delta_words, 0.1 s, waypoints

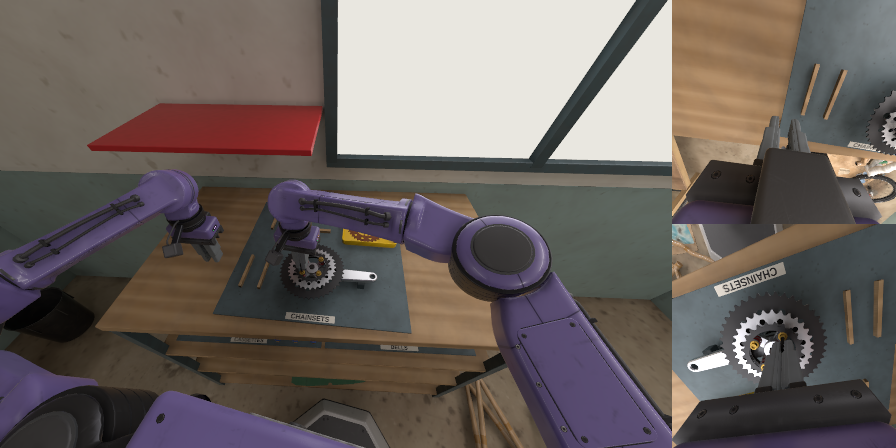R -89 492 339, -1 100 0, -98 -1 21, 4. L -321 474 348, 0 100 0, 100 0 -9, 16. Base. Head 13 46. Camera 597, 0 72 70, 100 0 0

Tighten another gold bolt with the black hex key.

R right 3 down 2 near 2 cw 26 close 4 L away 1 tipaway 0 B499500500 E496501
